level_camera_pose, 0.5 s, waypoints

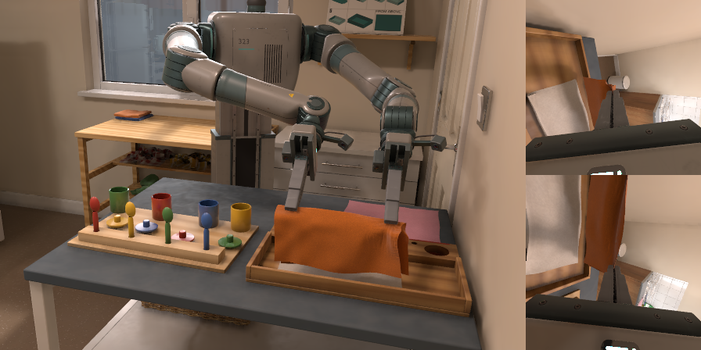R 67 353 904, -21 56 -80, -14 -83 -54, 2. L 250 354 856, -21 56 -80, -14 -83 -54, 2. Base. Camera 505, 1 30 95, 100 -3 0
R517588476479556420486417446002 L562589464479556420486417446002 B500500500

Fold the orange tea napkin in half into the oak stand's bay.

R518596480479556420486417446004 L563596467479556420486417446005
